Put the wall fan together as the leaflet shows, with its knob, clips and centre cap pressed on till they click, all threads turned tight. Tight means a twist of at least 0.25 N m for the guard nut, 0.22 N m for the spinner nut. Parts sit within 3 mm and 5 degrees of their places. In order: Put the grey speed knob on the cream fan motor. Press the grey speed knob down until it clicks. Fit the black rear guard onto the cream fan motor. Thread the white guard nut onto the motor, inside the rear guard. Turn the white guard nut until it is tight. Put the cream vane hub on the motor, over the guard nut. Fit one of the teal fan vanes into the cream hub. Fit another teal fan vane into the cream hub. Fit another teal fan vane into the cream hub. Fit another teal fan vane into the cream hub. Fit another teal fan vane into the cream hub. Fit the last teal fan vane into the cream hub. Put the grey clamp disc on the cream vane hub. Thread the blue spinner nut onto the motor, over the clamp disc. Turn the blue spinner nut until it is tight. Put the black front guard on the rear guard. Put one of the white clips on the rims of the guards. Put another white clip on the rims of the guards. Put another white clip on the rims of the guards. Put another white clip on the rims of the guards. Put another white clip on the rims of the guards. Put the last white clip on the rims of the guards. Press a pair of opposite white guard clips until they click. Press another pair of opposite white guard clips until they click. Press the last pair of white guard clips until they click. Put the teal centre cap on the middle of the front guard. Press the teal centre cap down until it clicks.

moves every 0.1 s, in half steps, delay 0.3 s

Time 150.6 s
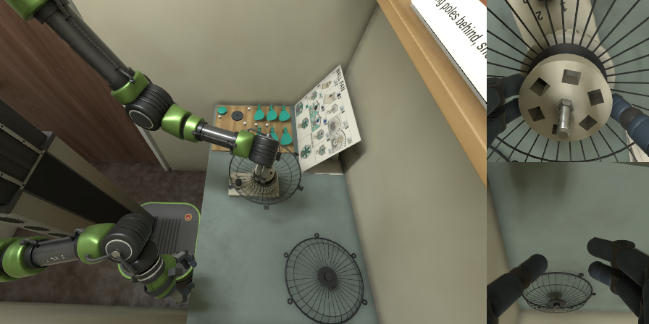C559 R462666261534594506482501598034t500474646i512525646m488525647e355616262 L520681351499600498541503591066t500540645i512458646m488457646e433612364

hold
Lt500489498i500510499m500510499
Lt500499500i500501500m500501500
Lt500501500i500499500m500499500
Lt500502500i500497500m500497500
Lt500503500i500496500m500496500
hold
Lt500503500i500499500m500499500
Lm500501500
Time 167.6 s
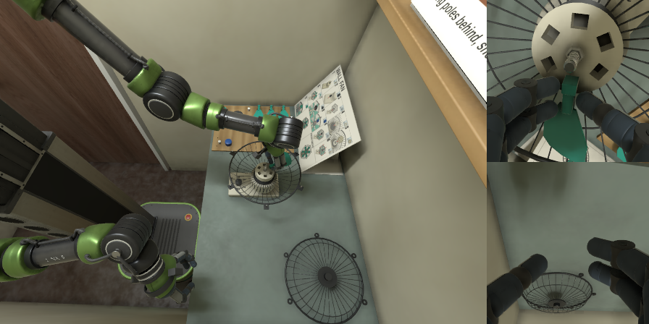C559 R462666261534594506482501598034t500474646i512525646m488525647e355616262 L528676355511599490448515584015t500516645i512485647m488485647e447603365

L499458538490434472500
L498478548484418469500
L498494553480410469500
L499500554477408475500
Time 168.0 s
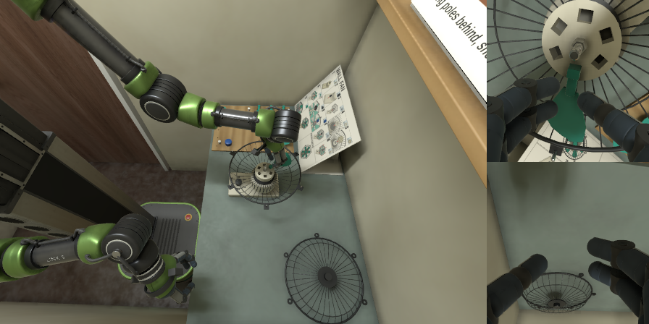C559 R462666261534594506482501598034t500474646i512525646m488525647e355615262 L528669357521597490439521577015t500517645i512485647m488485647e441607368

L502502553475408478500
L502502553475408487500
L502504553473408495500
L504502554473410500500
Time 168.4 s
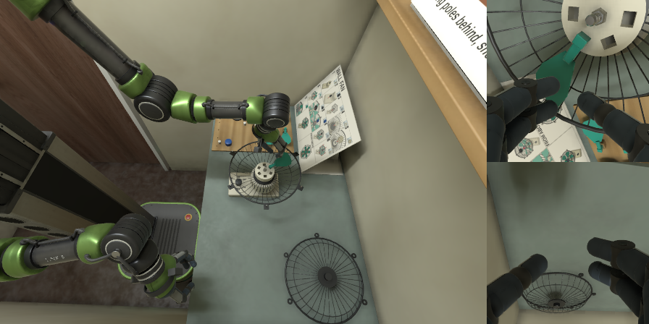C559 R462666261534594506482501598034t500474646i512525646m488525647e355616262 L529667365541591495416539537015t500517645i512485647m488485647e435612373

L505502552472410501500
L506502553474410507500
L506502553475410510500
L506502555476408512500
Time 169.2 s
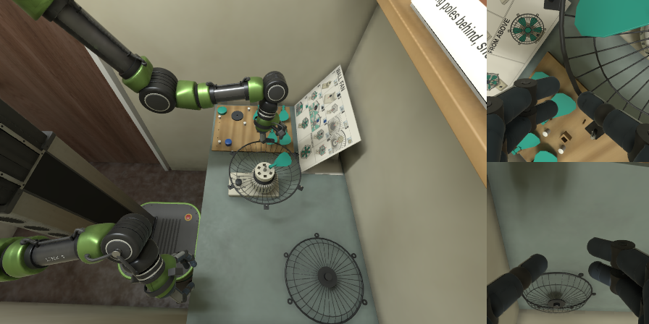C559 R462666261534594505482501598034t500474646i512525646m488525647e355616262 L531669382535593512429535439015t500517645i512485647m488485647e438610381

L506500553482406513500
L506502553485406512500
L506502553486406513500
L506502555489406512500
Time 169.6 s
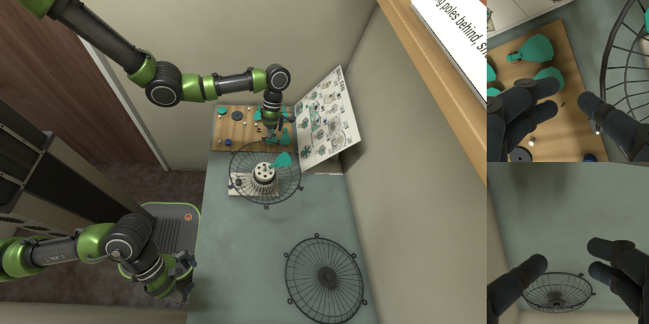C559 R462666261534594505482501598034t500474646i512525646m488525647e355616262 L532669391521597515467522408015t500517645i512485647m488485647e441608386

L505502552489406512500
L506502555492406512500
L506502553494406512500
L506502555495406509500
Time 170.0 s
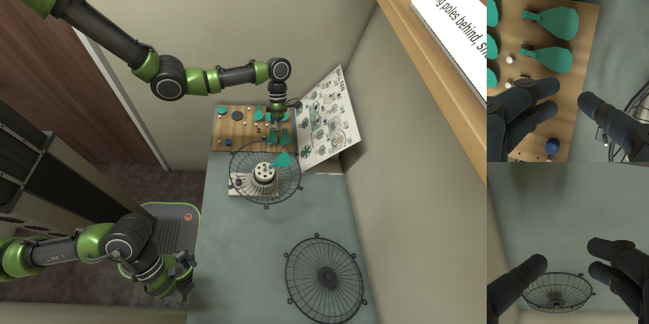C559 R462666261534594505482501598034t500474646i512525646m488525647e355615262 L533670400505599515517514402015t500517645i512485647m488485647e443606390

L505502552497406505500
L505502552500406500500
L505502552501406498500
L505502552501406498500
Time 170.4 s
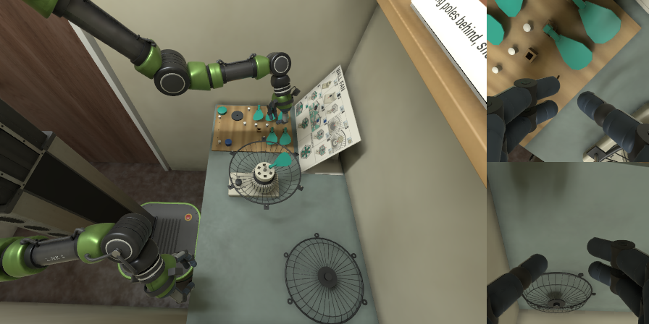C559 R462666261534594505482501598034t500474646i512525646m488525647e355615262 L534671409491599510563513423015t500517645i512485647m488485647e444605393

L504502549501412498500
L505502543501424498500
L503500533503442499500
L502498519503464499500
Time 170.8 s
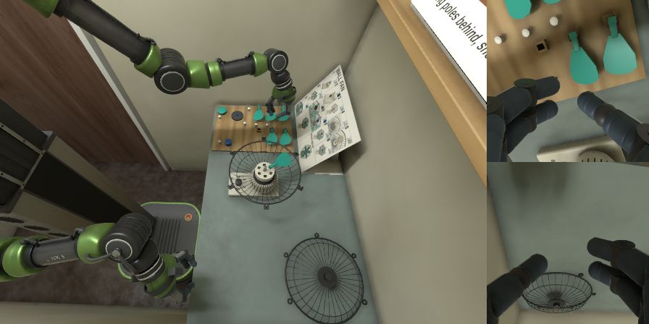C559 R462666261534594505482501598034t500474646i512525646m488525647e355615262 L535671417487599504593514465015t500517645i512485647m488485647e443605395

hold
L497498501501494498500
hold
hold
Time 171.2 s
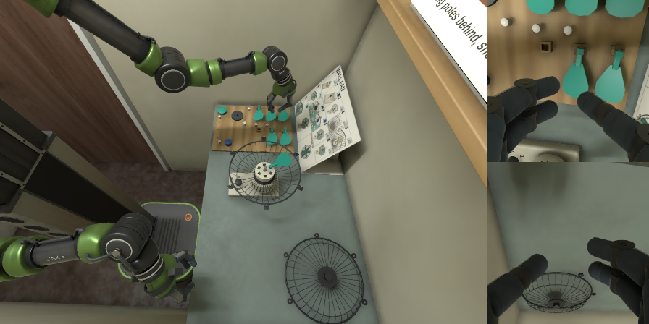C559 R462666261534594505482501598034t500474646i512525646m488525647e355616262 L535672422487599501599513495015t500517645i512485647m488485647e444605395

hold
hold
R498502499 L498500499
R498510499e502512501 L498508499e502510501
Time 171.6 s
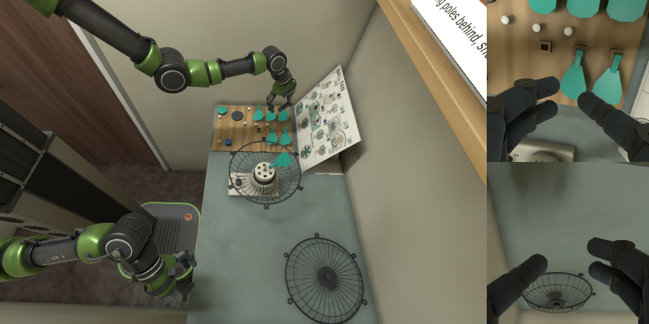C559 R462666261534594505482501598034t500474646i512525646m488525647e355615262 L535672422487599501599513497015t500517645i512485647m488485647e443605395

R498526499e502528501 L498524499e502526501
R498544499e502544501 L498544499e502542501
R498560499e502554501 L498560499e504550500
R498566499e502556501 L498566499e504554500
R498562499e502556501 L498562499e503554499
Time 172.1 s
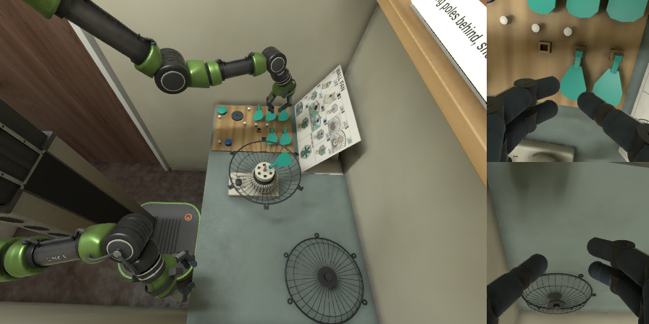C559 R462668261534594505482501598034t500474646i512525646m488525647e355619262 L535674422487599501599513497015t500517645i512485647m488485647e443608395

R498556499e502556501 L498554499e502554501
R496554498e502556501 L498550499e502554501
R496554498e502556501 L498552499e502554501
R496556498e502556501 L498554499e502554501
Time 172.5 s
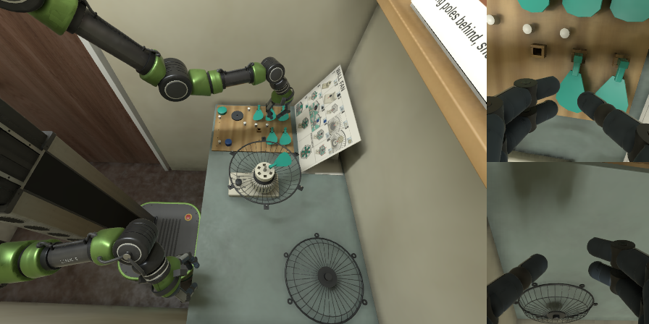C559 R463678261534594505482501598034t500474646i512525646m488525647e355628262 L535685422487599501599513497015t500517645i512485647m488485647e444617395

R498548499e502556501 L498548499e500556500
R498536499e503550499 L498534499e500550500
hold
hold
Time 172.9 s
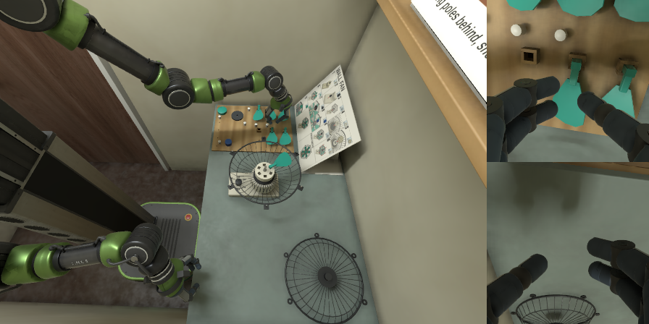C559 R462687261534594505482501598034t500474646i512525646m488525647e355636262 L535693422487599501599513497015t500517645i512485647m488485647e444626395

hold
hold
L496526498502504501500t500503500i500496500m500496500
L495550497504510500500t500504500i500495500
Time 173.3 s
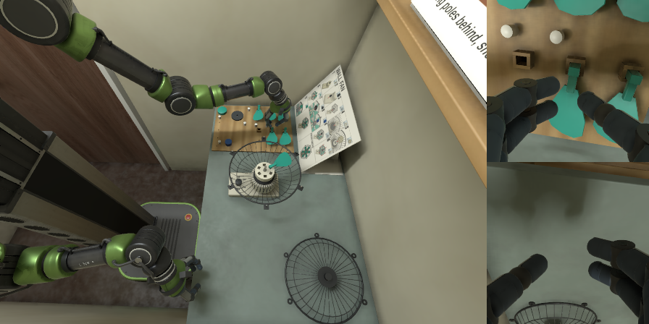C559 R462691261534594505482501598034t500474646i512525646m488525647e355640262 L536697422487599501599513497015t500517645i512485647m488485647e443630395

L496562495m500496500
L496556498
L498536499
hold
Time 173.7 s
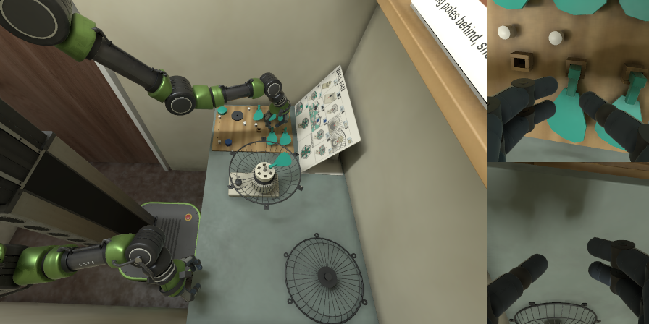C559 R462691261534594505482501598034t500474646i512525646m488525647e355640262 L535701422487599502599513494021t500520645i512481647m488481647e444629395

hold
hold
L496500498
hold
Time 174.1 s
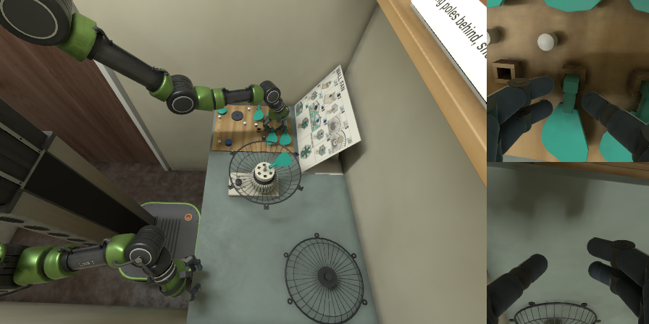C559 R462691261534594505482501598034t500474646i512525646m488525647e355640262 L535707422487599503599513492024t500521645i512480647m488480647e445629395

hold
Lt500496500i500505500m500505500
Li500506500m500506500
Lt500496501i500506500
Lt500496501i500506500m500506500
Lt500495500i500506500m500506500
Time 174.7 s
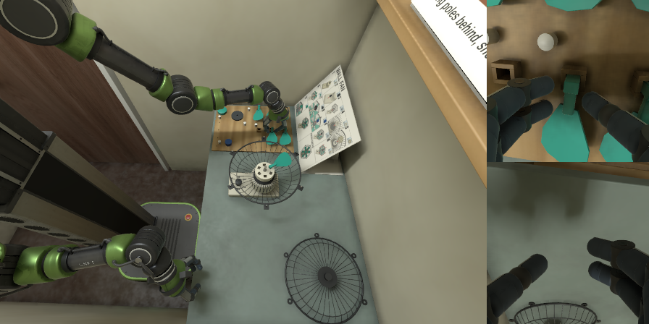C559 R462691261534594505482501598034t500474646i512525646m488525647e355640262 L535708422487599503599513492020t500519645i512482647m488482647e445629395

Lt500494500i500506500m500506500
Li500506499m500506499
Lt500495498i500504498m500504498
Lt500491496i500506497m500506497
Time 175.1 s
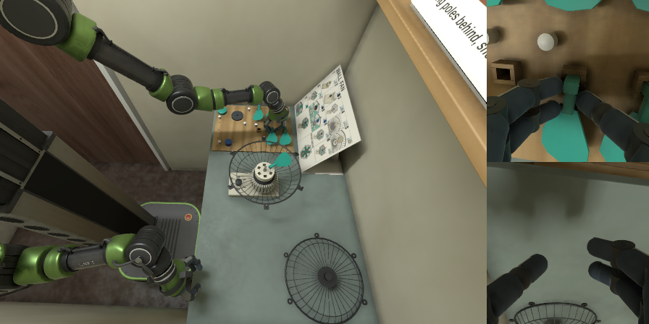C559 R462691261534594505482501598034t500474646i512525646m488525647e355640262 L535708422487599503599513492009t500514646i512488647m488488647e445629395

Lt500488494i500508496m500508496
hold
hold
hold
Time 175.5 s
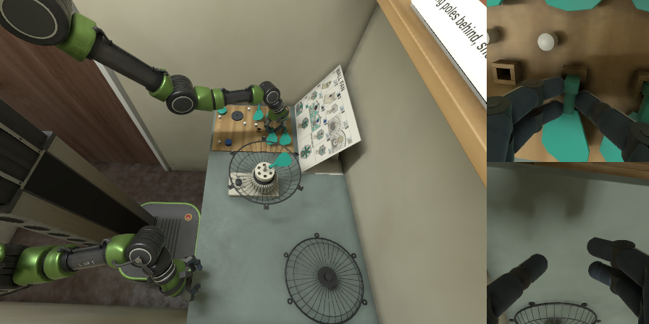C559 R462691261534594505482501598034t500474646i512525646m488525647e355640262 L535708422487599503599513492007t500514646i512490647m488489647e445629395

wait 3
L498494499500502500500
L497476496500508500500
L497456492500520500500
L498450486501544498500
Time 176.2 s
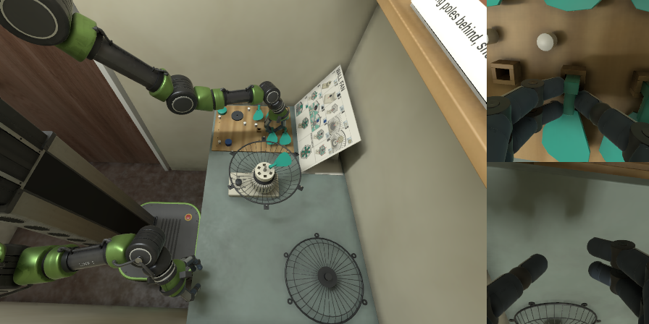C559 R462691261534594505482501598034t500474646i512525646m488525647e355640262 L535708422487599503599513492007t500513646i512490647m488490647e445629395

L499456477502568496500
L501466471502586496500
L503472468502594496500
L506474467502596496500
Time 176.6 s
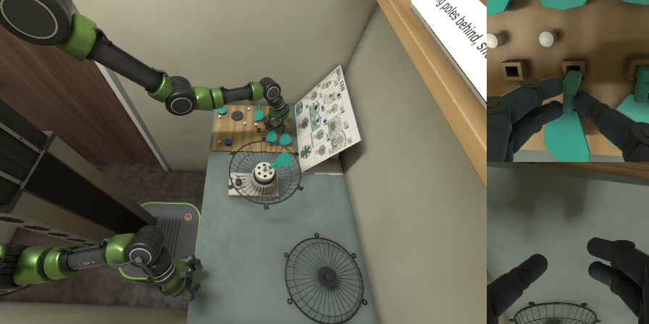C559 R462691261534594505482501598034t500474646i512525646m488525647e355640262 L535701420489599506596513473006t500512645i512489647m488490647e443630395

L508474468503596495500
L509474469503596495500
L511474470505596496500
L514474469505596496500
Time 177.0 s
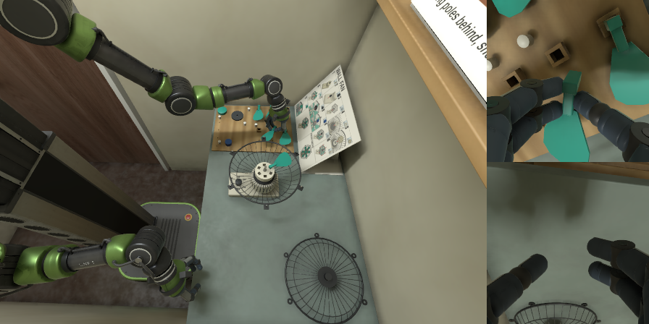C559 R462691261534594505482501598034t500474646i512525646m488525647e355640262 L536697415495599512570512429006t500512645i512489647m488490647e444629395

L515476467507596495500t500490496i500510496
L519476467508596493500
L520478465510596494500
L522476466510596494500
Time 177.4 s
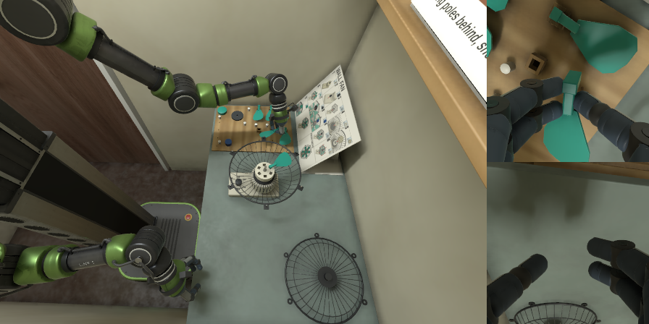C559 R462691261534594505482501598034t500474646i512525646m488525647e355640262 L538693411506599515524513404006t500512645i512489647m488490647e448626395

L522476466512594495500
L525474465512594495500
L525474465513594496500
L525472465516594495500
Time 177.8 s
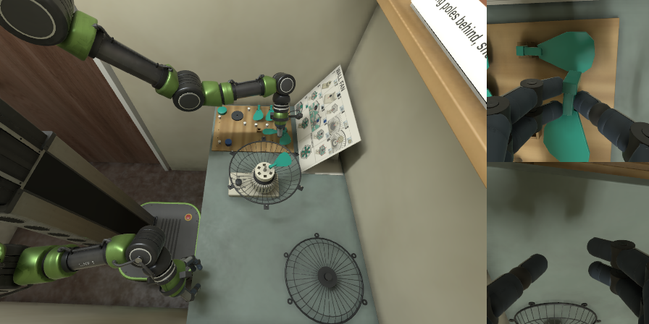C559 R462691261534594505482501598034t500474646i512525646m488525647e355640262 L542690406518597515473519406006t500513645i512489647m488490647e454622393

L525474465516592495500
L523472465515592497500
L523470465517592498500
L521468464519592498500
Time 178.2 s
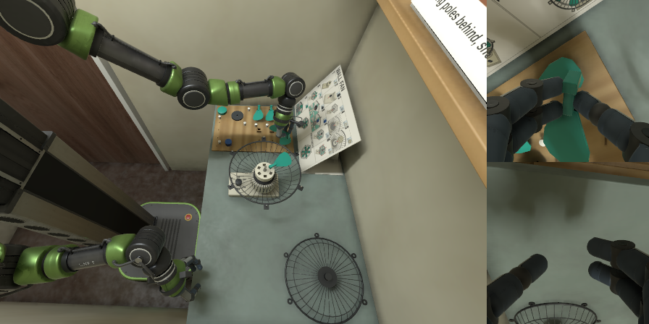C559 R462691261534594505482501598034t500474646i512525646m488525647e355640262 L547686400528595511431528434006t500513645i512489647m488490647e459618390

L519468463519592498500
L517466462518592500500
L512464459517590502500
L509460457518590505500
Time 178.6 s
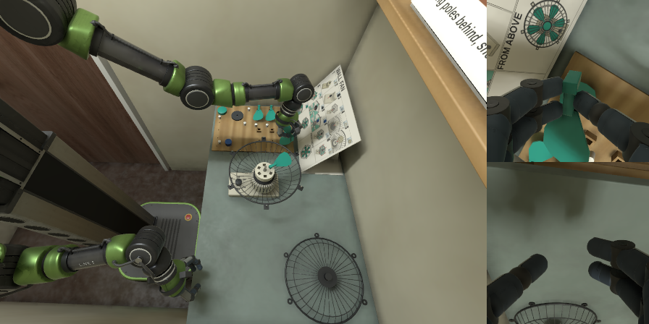C559 R462691261534594505482501598034t500474646i512525646m488525647e355640262 L551682394533594504408533479006t500513645i512489647m488490647e463614386

L504458457517590506500
L499456454517592506500
L492456451516592508500
L485458447515594510500
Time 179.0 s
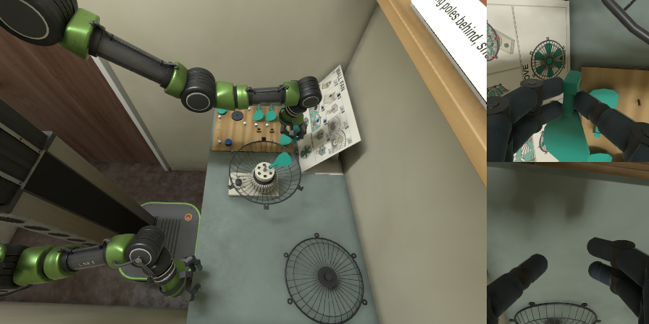C559 R462691261534594505482501598034t500474646i512525646m488525647e355640262 L553676388532595496410531529006t500513645i512489647m488490647e465612381

L477460443514594512500
L470462437513594514500
L462466431511594513500
L452472423510594512500
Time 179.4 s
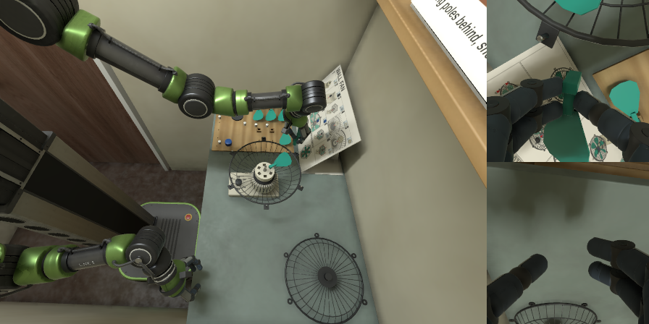C559 R462691261534594505482501598034t500474646i512525646m488525647e355640262 L552669379523597490435523573006t500513645i512489647m488490647e464614375

L444478417508596511500
L434486410508596511500
L426494403506596510500
L421504401504594509500
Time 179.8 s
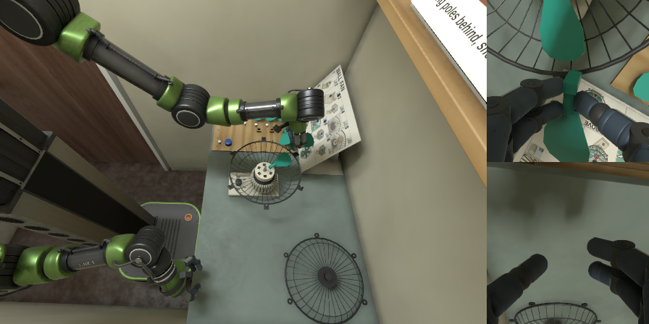C559 R462691261534594505482501598034t500474646i512525646m488525647e355640262 L545665367510599486479515597006t500513645i512489647m488490647e458620369

L421516401503588506500
L438532423502568505500
L458544451501544503500
L478536477
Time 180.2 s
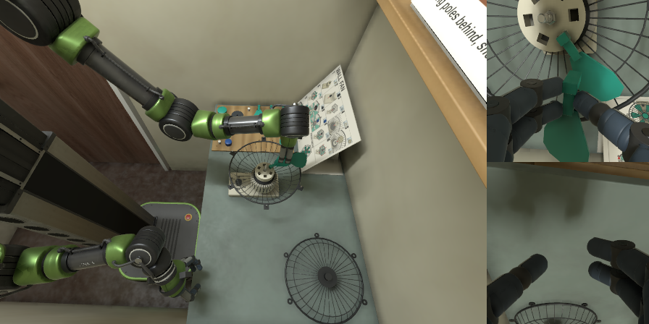C559 R462691260534594506482501598034t500474646i512525646m488525647e355640262 L533665352498599487530513595006t500513645i512489647m488490647e447628363

hold
L496508498
hold
hold
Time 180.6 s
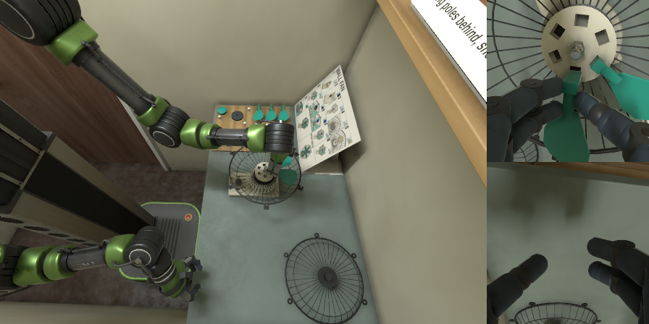C559 R462691260534594506482501598034t500474646i512525646m488525647e355640262 L528671345495599489547512587006t500513645i512489647m488490647e442631362

hold
L497500501496500503500
L498506504491502504500
L500510504486502506500
L502510505487502507500
L501506503
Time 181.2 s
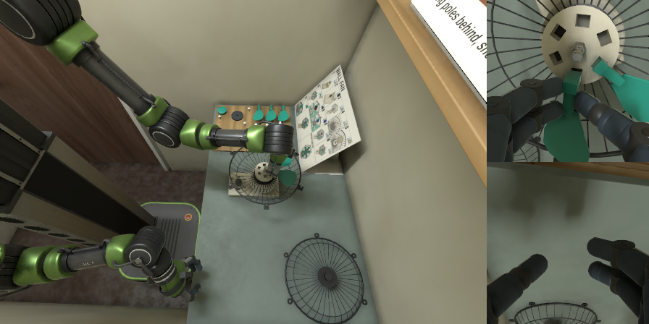C559 R462691260534594506482501598034t500474646i512525646m488525647e355640262 L528671345494599488547514587006t500513645i512489647m488490647e442631362

L499504502
L497504501
L497504501
L497504501
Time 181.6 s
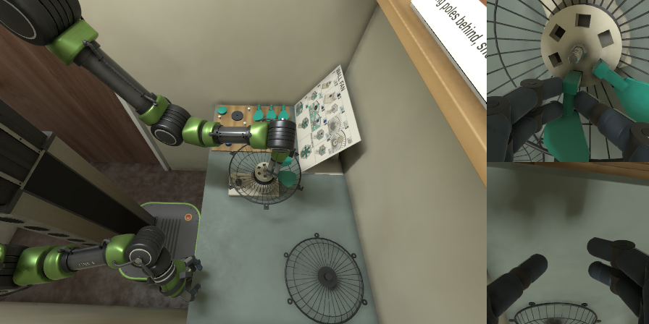C559 R462691261534594505482501598034t500474646i512525646m488525647e355640262 L528673346490598482548521585006t500513645i512489647m488490647e443631364

L497506501
L497508501
L497510501
L497512501500502500500
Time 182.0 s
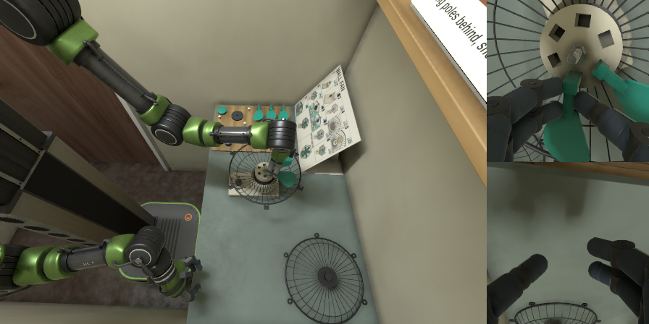C559 R462691260534594506482501598034t500474646i512525646m488525647e355640262 L528674346490598482548521585006t500513645i512489647m488490647e443631364

L497512501
L497510501
Lt500491497i500511495m500509497
hold
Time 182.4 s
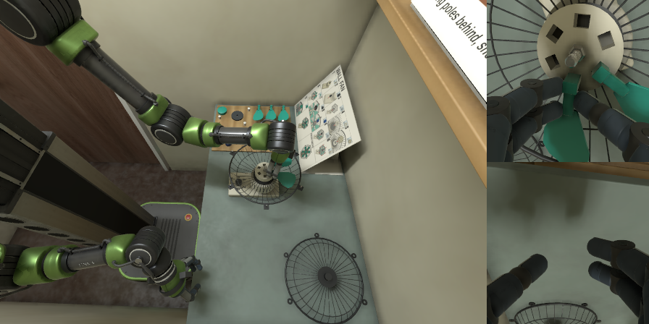C559 R462691260534594506482501598034t500474646i512525646m488525647e355640262 L528676346490598482548521585006t500513645i512489647m488490647e443631364

L497502501
hold
hold
L497502501t500494498i500507497m500506498
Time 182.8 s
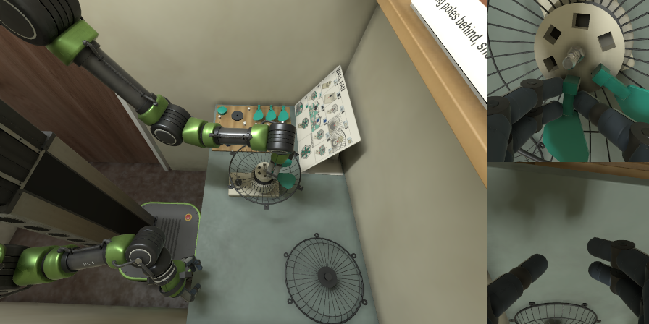C559 R462691260534594506482501598034t500474646i512525646m488525647e355640262 L528676346490598482548521585006t500513645i512489647m488490647e443631364

Lt500499499i500502499m500501499
Lt500501500i500499500m500499500
Lt500503500i500498500m500498500
L497500501t500504501i500497500m500497500
Lt500504501m500497500
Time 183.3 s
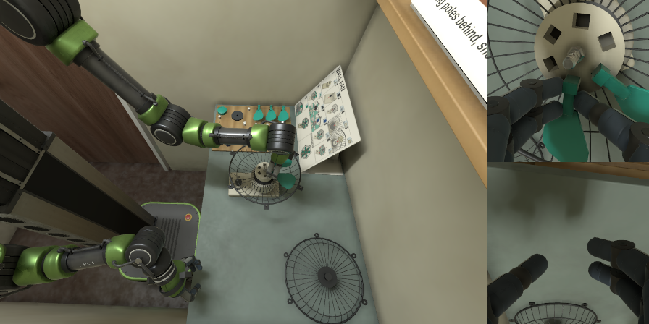C559 R462691260534594506482501598034t500474646i512525646m488525647e355640262 L528676346490598482548521585007t500513645i512488647m488489647e443631364

Lt500505501
hold
Lt500505501
Lt500505501
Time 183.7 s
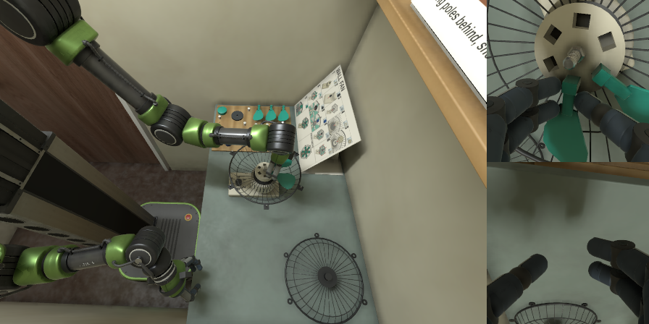C559 R462691260534594506482501598034t500474646i512525646m488525647e355640262 L528676346490598482548521585012t500515645i512485647m488485647e443631364

L498494504
L503476511499492497500t500505501
L510460523500480496500
L526458550501454494500t500499500i500499499m500499499
L538466574499432493500t500497500i500499500
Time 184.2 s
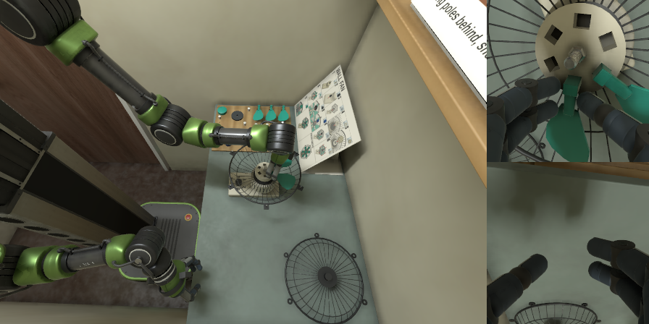C559 R462691260534594506482501598034t500474646i512525646m488525647e355641262 L528676346490598482548521585016t500518645i512485647m488485647e443631364

L546480589499416493500i500499500m500499500
L550486595497410492500
L547494596495408493500
L544500594492406494500
